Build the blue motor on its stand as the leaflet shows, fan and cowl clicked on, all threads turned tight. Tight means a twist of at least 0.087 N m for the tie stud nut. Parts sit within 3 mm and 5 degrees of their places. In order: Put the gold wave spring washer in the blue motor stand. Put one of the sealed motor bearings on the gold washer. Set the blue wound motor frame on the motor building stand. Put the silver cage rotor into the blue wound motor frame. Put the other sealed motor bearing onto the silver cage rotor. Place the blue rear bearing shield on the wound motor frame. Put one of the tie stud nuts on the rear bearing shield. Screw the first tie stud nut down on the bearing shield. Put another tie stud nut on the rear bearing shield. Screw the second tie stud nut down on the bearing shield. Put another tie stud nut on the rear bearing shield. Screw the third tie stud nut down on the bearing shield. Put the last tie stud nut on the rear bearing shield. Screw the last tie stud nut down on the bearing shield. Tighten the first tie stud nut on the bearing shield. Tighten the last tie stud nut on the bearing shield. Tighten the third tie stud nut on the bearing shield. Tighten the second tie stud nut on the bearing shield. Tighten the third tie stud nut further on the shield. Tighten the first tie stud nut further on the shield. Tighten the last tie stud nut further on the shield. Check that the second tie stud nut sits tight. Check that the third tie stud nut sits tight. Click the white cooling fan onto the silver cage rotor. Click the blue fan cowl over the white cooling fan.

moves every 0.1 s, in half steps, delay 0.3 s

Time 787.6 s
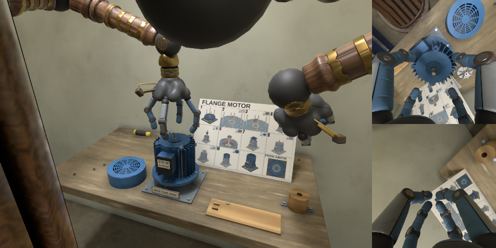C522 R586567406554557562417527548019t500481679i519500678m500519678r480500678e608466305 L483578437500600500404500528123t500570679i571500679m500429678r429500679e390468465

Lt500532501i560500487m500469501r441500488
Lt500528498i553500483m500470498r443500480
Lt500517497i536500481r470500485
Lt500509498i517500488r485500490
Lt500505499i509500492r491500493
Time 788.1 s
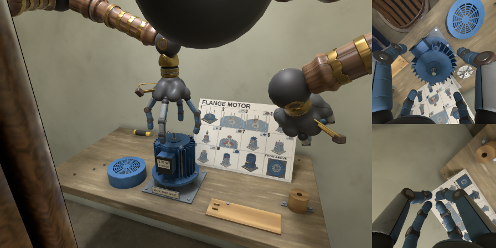C522 R586567406554557562417527548019t500481679i519500678m500519678r480500678e608466305 L483578437500600500404500528163t500592682i608500678m500410682r392500679e390468465

Lt500501500i504500496
hold
L496494499t500493500m500504500
L487478501503504499500t500489500m500510500r499500499
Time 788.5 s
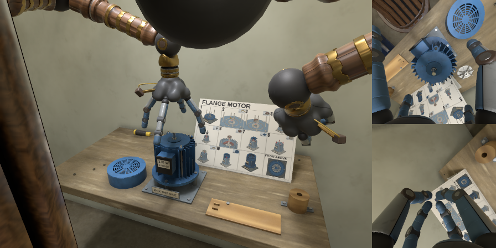C522 R586567406554557562417527548019t500481679i519500678m500519678r480500678e608466305 L483578437500600500404500528196t500611679i643500660m500391679r358500661e390468465

L473466504509508497500t500488500m500512500
L456472509514512493500t500491500m500511500
L439486512520516492500t500493500m500511500e441468492
L422502516525522490500t500495500m500511500e434468487
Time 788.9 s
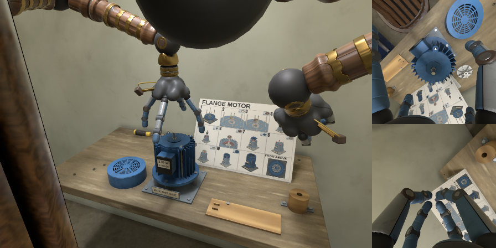C522 R586567406554557562417527548019t500481679i519500678m500519678r480500678e608466305 L482577437500600501405500530189t500604679i645500657m500396679r355500658e389467464

L413514519531526489500t500495500m500511500e425478486
L409528521532526492500t500494500m500511500e420498490
L409536519529526493500t500492500m500511500e421512489
L410540520524524497500t500492500m500512500e422516487
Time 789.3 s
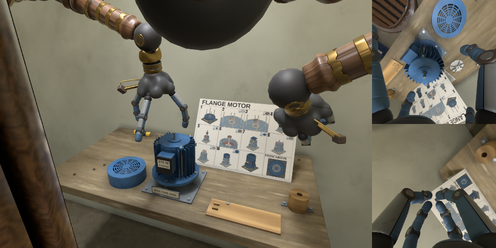C522 R586567406554557562417527548019t500481679i519500678m500519678r480500678e608466304 L470573440508598515409501541163t500593679i646500657m500410679r354500657e376459462

L409540521521524502500t500492500m500512500e425512484
L410540524517524504500t500492500m500512500
L410538524512524508500t500492500m500512500e419506473
L411538522504524512500t500492500m500512500e414512467
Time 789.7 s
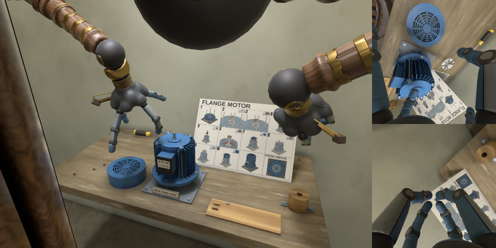C522 R585567406554557562417527548019t500481679i519500678m500519678r480500678e608466304 L451580446518593533419495558141t500584679i646500657m500424679r354500657e358460459

L410536524497524515500t500492500m500512500e412514459
L411536525489524517500t500489500m500512500e414508455
L413540526482524519500t500488500m500513500e428504460
L416542526480524520500t500488500m500513495e447508467
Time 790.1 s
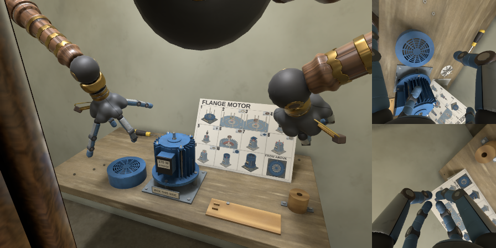C522 R586567406554557562417527548019t500481679i519500678m500519678r480500678e608466304 L432589451520591537432485572116t500574679i646500657m500438679r354500657e340463453

L417544527477524521500t500488499m500513489e459514475
L421548525475524519500t500487500m500512486e463530480
L431556521477522516500t500488498m500511489e477540492
L444564516482518512500t500488493m500511494e488560499
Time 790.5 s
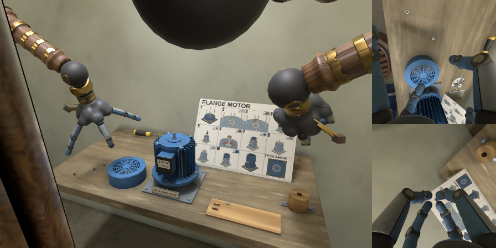C522 R585567406554557562417527548019t500481679i519500678m500519678r480500678e608466304 L413598456513596524449486585087t500560679i646500657m500454678r354500657e323464444

L459568511487514508500t500489488m500510498e492570502
L471568507491510506500t500488487m500511499e488584497
L481560504494506506500t500488491m500506499e493574500
L490550501t500491496m500505500e500560500
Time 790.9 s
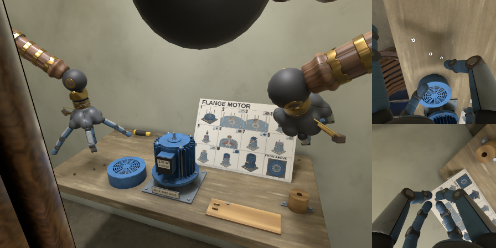C522 R585567406554557562417527548019t500481679i519500678m500519678r480500678e608466304 L397611461504600506465496594056t500544676i646500657m500469664r354500657e317473441

L496536499t500494499e498550496
L498516499t500496500m500502500e496530495
Lt500496500e498510499
Lt500495500
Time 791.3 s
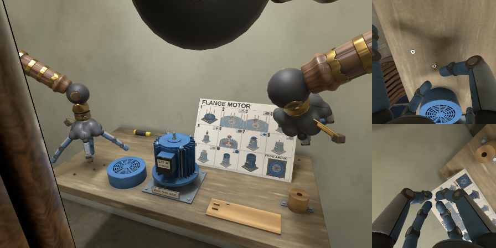C522 R585567406554557562417527548019t500481679i519500678m500519678r480500678e608466304 L393625462500600500470500595031t500529663i646500657m500478663r354500657e315488440

Lt500498499i500500501m500502499
Lt500499500m500501500
Lt500499499m500501499
L501502498t500496498i497500503m500504497r503500503
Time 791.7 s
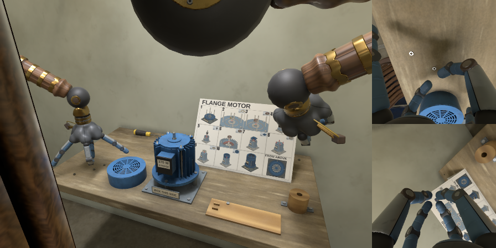C522 R585567406554557562417527548019t500481679i519500678m500519678r480500678e608466304 L393627462500600500470500595024t500524663i646500657m500480663r354500657e314492439

Lt500499500i499500501m500499500r500500501
Li500500499m500501500
Lt500500501m500497502r499500499
Li502500498
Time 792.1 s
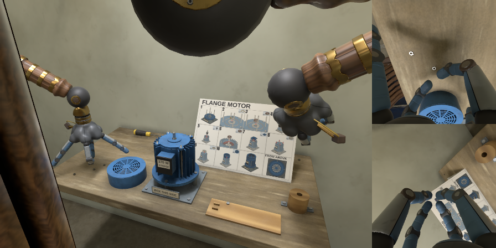C522 R585567406554557562417527548019t500481679i519500678m500519678r480500678e608466304 L393627462500600500470500595020t500521662i645500658m500482662r354500658e314492439

Lt500499500i503500497
L498510499i503500497r498500498
L498528499i505500496
L498540499499500502500i505500496e509544501
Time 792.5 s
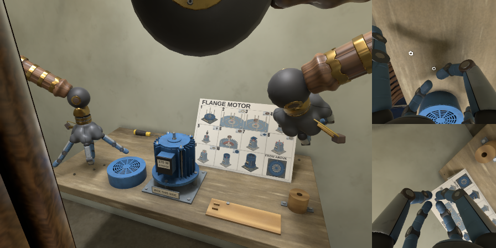C522 R585567406554557562417527548019t500481679i519500678m500519678r480500678e608466304 L393627462500600500470500595020t500520663i641500662m500481663r356500659e314492439

L498542499e498558489
L498540499r497500497e496558485
L499534497
L500518500
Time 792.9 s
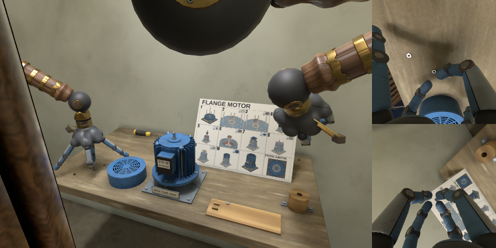C522 R585567406554557562417527548019t500481679i519500678m500519678r480500678e608466304 L393632462500600500470500595021t500520663i643500660m500480663r356500660e315497439

hold
hold
Lt500500501
Lm500500501r498500498
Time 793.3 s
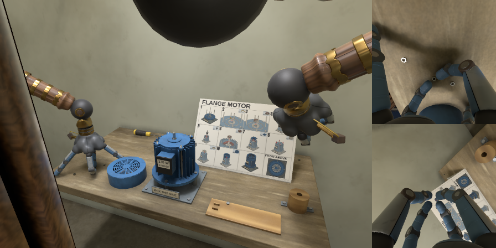C522 R585567406554557562417527548019t500481679i519500678m500519678r480500678e608466305 L392639462499600500470500595020t500520662i646500658m500480662r356500660e314505437

Lt500496501m500504501
hold
Lt500496501m500504501
Lt500496501m500504501
Lt500496501m500504501
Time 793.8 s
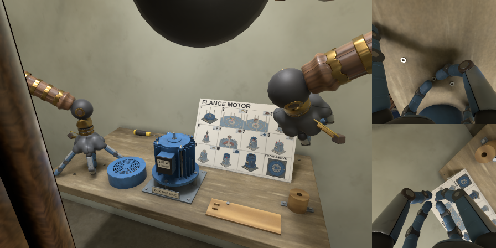C522 R585567406554557562417527548019t500481679i519500678m500519678r480500678e608466305 L393639462499600500470500595017t500518662i646500658m500481662r357500660e314505437

Lt500496501m500504501
Lt500500499m499501500
Lt500499498i498500502m499503497r499500499
Lt500498497i493500506m499504496r503500503
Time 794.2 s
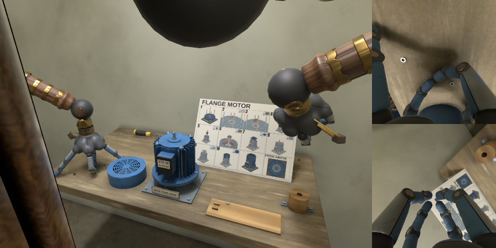C522 R585567406554557562417527548019t500481679i519500678m500519678r480500678e608466305 L393639463499600500470500595006t500512663i646500658m501487663r357500661e314505437

Li492500506r506500505
Li492500507m500504498r507500505
Li492500506r507500506
L498502496500500500500
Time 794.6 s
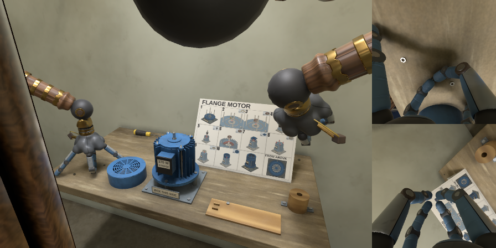C522 R585567406554557562417527548019t500481679i519500678m500519678r480500678e608466305 L393639463499600500470500595005t500512662i644500660m500488662r359500662e314505437

Li492500506r508500506
hold
hold
L498486499
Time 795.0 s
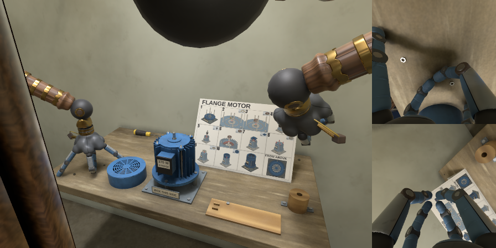C522 R585567406554557562417527548019t500481679i519500678m500519678r480500678e608466305 L393639462500600500470500595004t500512662i638500664m500488662r361500664e314505437

L498468499
L498442499
L499416497
L499390497
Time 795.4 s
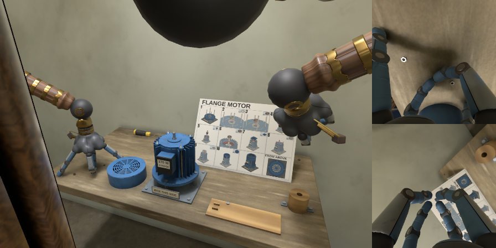C522 R585567406554557562417527548019t500481679i519500678m500519678r480500678e608466305 L393638462500600500470500595004t500512662i635500667m500488662r365500667e314504437

L504374498500498500500
L521370494498486499500e498410499
L543378490498468499500e510434507
L572402485497450501500e511512512
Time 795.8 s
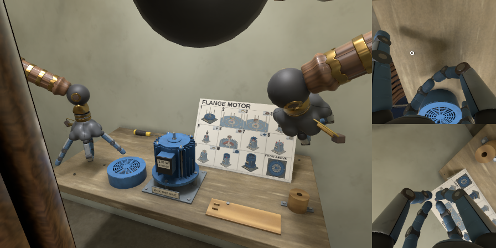C522 R585567406554557562417527548019t500481679i519500678m500519678r480500678e608466305 L392621462500600500470499595004t500512662i631500670m500488662r369500669e310492436

L590424483499436502500e525556528
L599446481500428500500e550546545
L600460480500428500500e571528556
L601470478498428499500e580526557
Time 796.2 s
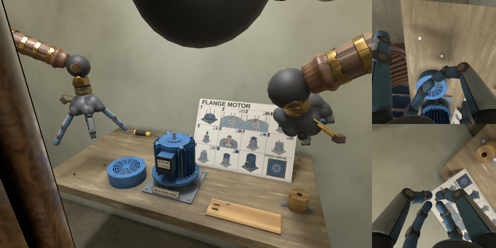C522 R585567406554557562417527548019t500481679i519500678m500519678r480500678e608466305 L401595461500600500449500586004t500512662i631500670m500488662r369500669e310481436

L603476479498426499500e585526556
L603480479500426500500
L601484478500426500500
L601488478501424498500
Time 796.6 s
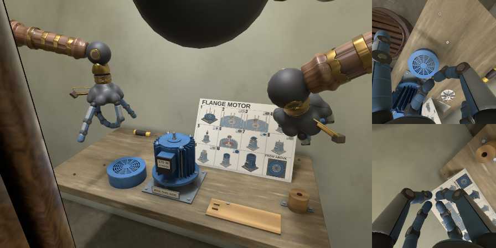C522 R585567406554557561417527548019t500481679i519500678m500519678r480500678e608466305 L423586457499600500412499547004t500512662i631500670m500488662r369500669e323488446

L601490478501424498500e597530538
L603490479501424498500e602524534
L604490480501424498500e608524528
L605492479501422498500e610526522
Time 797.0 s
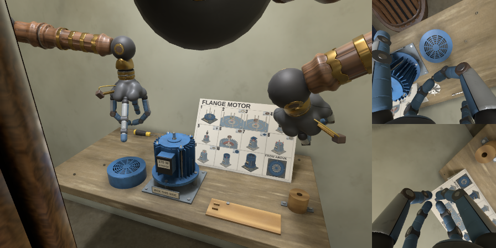C522 R586567406554557561417527548019t500481679i519500678m500519678r480500678e608466305 L445582453499600500400499492004t500512662i631500670m500488662r369500669e343495457

L608490478501420498500e612526516
L608490478501418498500e613522510
L613492479501416498500e615522504
L608496478501418498500e612520497
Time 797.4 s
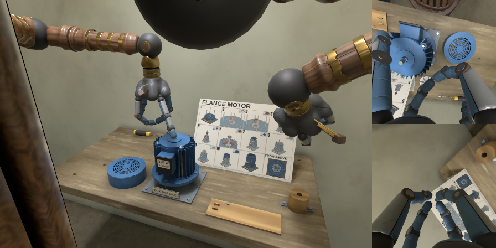C522 R586567406554557561417527548019t500481679i519500678m500519678r480500678e608466305 L469581448499600500421499438004t500512662i631500670m500488662r369500669e366500463

L576516483501440498500
L540534490502468497500
L511528498502488497500
hold
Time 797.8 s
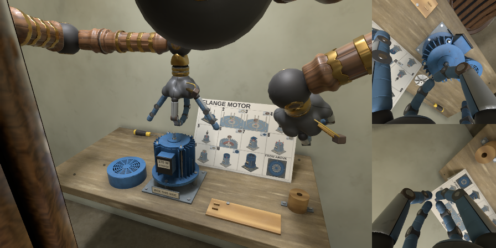C522 R586567406554557561417527548019t500481679i519500678m500519678r480500678e608466304 L493579444498600499473499404004t500512662i631500670m500488662r369500669e392504464

L494500498499500497500
hold
L498500499
L497508501
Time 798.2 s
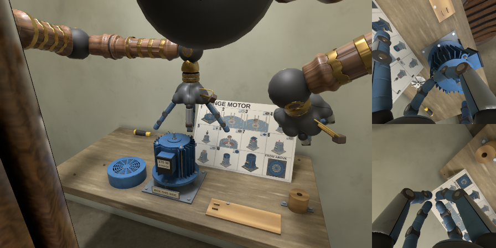C522 R586567406554557562417527548019t500481679i519500678m500519678r480500678e608466305 L499584443499600500488500401004t500512662i631500670m500488662r369500669e397508463

L496516502
L493520503
L494518501
L496516499
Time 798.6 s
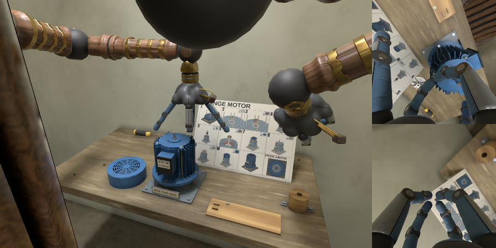C522 R586567406554557562417527548019t500481679i519500678m500519678r480500678e608466304 L499585443500600500488500401004t500512662i631500670m500488662r369500669e397509463

L498512499
L498506499
Lt500498499i499500501m502503498r501500501
hold
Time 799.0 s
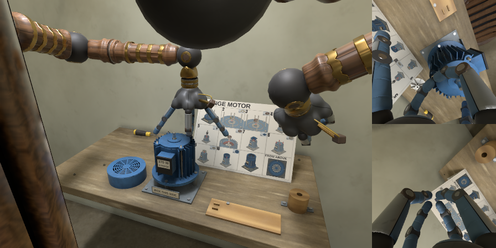C522 R586567406554557562417527548019t500481679i519500678m500519678r480500678e608466305 L499589443500600500488500401004t500512662i631500670m500488662r369500669e396511463

hold
L498502499499540504500t500496498i501500499m501506496r499500499e522478503
L500502500499580512500t500495497i500500499m500507495r500500499
L501502498497596512500i499500500r501500500
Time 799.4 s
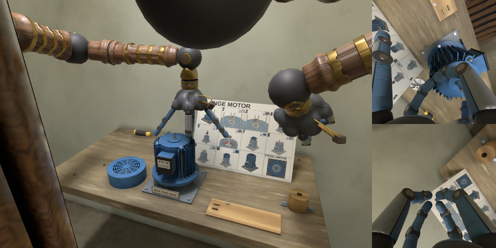C522 R586567406554557562417527548019t500481679i519500678m500519678r480500678e608466305 L499590443500600500488500401004t500512662i631500670m500488662r369500670e396512463

L501502498493596507500i495500503r505500503e526478500
L498500499490594501500i492500505r508500505e514464504
L497500501489590495500
L499500502486588493500e492496502
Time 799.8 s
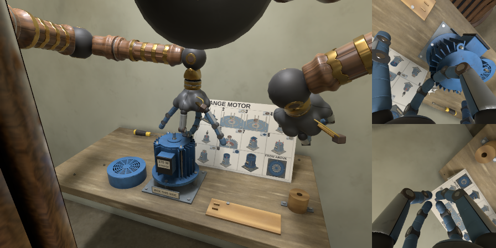C522 R586567406554557562417527548019t500481679i519500678m500519678r480500678e608466305 L499590443494600500444497417004t500512662i630500670m501488661r370500670e401507463

L499500502483586493500
L499500502483584496500e506500499
L501500503484584499500
L501500503486586500500e524500497
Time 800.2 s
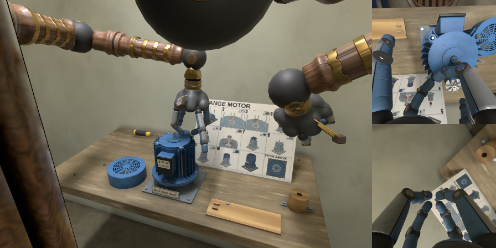C522 R586567406554557562417527548019t500481679i519500678m500519678r480500678e608466305 L499590443494600496404493472004t500512662i622500675m501489661r377500674e401502464

L502500501488590499500
L500500500488592499500e537490495
L501500498490596501500
L501500498493600500500
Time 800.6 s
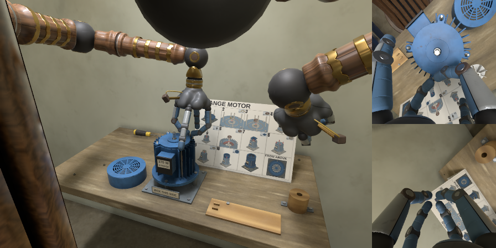C522 R586567406554557562417527548019t500481679i519500678m500519678r480500678e608466305 L499590443490599488407495536004t500512662i622500675m502489661r378500675e403502464

L499500497495602497500i499500500m498507496r501500500e527488496
L499500497494604494500
L499500497494606491500i498500500m498507495r502500501e504486501
L498500499492604490500i497500501r503500501
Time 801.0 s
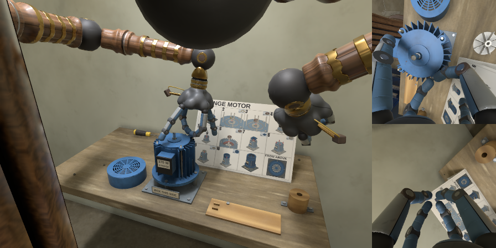C522 R586567406554557562417527548019t500481679i519500678m500519678r480500678e608466305 L499590443482598491454500589004t500512662i622500675m502488662r378500675e410501463

L497500498492600487500i496500502e482490505
L497500498489596488500
L497500501487592487500i497500501m497508494r503500501
L497500501486588488500e476504503
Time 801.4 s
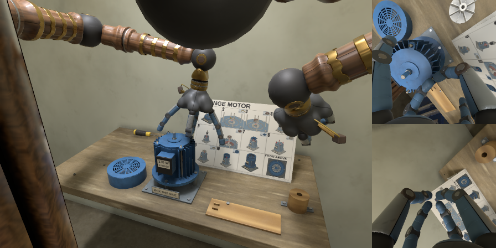C522 R586567406554557562417527548019t500481679i519500678m500519678r480500678e608466305 L499590443484599500530505595004t500511662i619500675m502488662r380500676e410497463

L497500501485586490500
L498500499486574493500
L500500500491542496500
Le503500499
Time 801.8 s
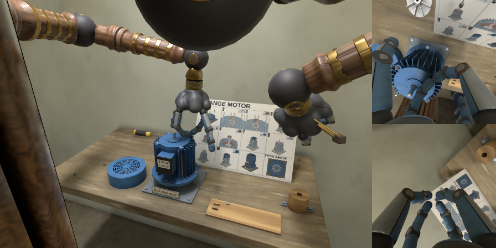C522 R586567406554557562417527548019t500481679i519500678m500519678r480500678e608466305 L499591443493600499584507553004t500511662i615500677m501488662r384500677e404497464

hold
hold
L498498499500500500500
hold
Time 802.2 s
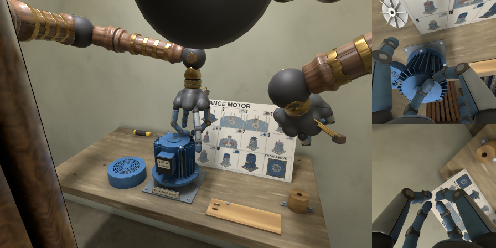C522 R586567406554557562417527548019t500481679i519500678m500519678r480500678e608466305 L499591444494600494598507520004t500511662i615500677m501488662r384500677e402498464

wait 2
Lt500497498m499506496
L498500499501498498500t500499499m500502498
Lt500501500m500499500
L499500497502494501500t500502500m500499500
L499500497507464504500t500503500m500498500
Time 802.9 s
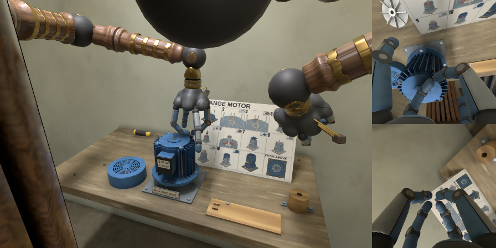C522 R586567406554557562417527548019t500481679i519500678m500519678r480500678e608466305 L499591444494600494598507520004t500511662i615500677m501488662r384500677e402497464

L499498497513432506500t500503500m500497500
L497498498514416507500e521496497
L497498498515412510500m500498500
L498498499514410512500t500502501i514500493m499499501r486500493
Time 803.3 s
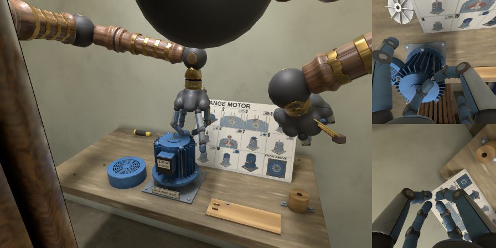C522 R586567406554557562417527548019t500481679i519500678m500519678r480500678e608466305 L499591443493600497592508538008t500513662i615500677m501486662r384500677e403497464

L501498498512406510500i517500491r479500489e533504493
L498500499509404511500i521500488r478500486
L497500501508402510500i518500488r486500490e521510494
L497500501506398509500i513500490r491500492
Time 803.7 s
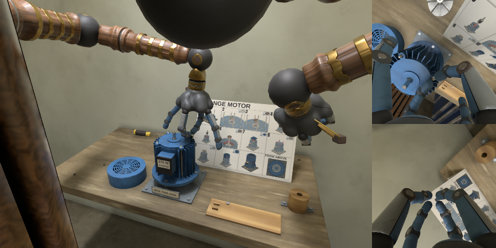C522 R586567406554557562417527548019t500481679i519500678m500519678r480500678e608466305 L499591443487599500547506588012t500515662i622500674m500484662r377500674e408497464

L497498501506398506500i507500494r490500491
L496498499507400504500i504500496r491500492e486518500
L496498499506402502500e482510502
L496500499510404499500i503500497r495500496
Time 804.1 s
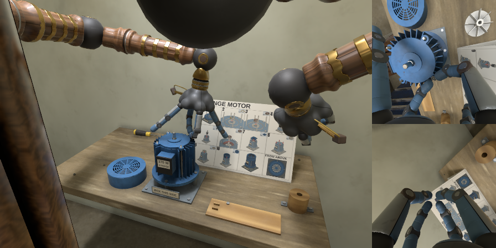C522 R586567406554557562417527548019t500481679i519500678m500519678r480500678e608466305 L499591443481598493473501596013t500516662i642500661m500483663r361500664e411499463

L497498498511408498500i503500497r496500496e473508504
L497498498513412499500r498500498
L497498498514414500500
L497498498514414500500i503500497e490504501
